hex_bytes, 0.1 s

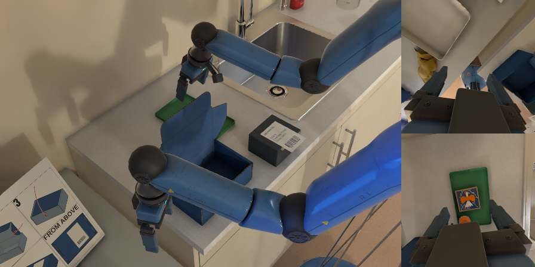R -61 904 1107, -22 96 17, 62 0 78, 94. L -125 884 578, 0 100 0, 25 0 97, 94. Base. Camera 1049, -2 71 71, 100 3 0

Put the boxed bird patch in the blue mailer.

800800800800800800000800800800800800800000800800800
